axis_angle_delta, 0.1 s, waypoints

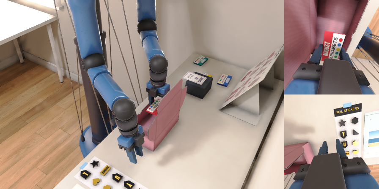R 464 -411 119, 21 0 -98, 0 -100 0, 30. L 376 -110 115, 3 0 -100, -100 -1 -3, 57. Base. Camera 830 -914 937, -43 64 -64, 83 56 0

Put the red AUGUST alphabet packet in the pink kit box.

right position: 0.0 0.0 0.0; rotation: 0.14 -0.86 -0.50 0.2
left position: 0.1 -4.6 -0.1; rotation: -0.33 -0.66 -0.67 0.5; gripper: 5.5
base: 0.0 0.0 0.0
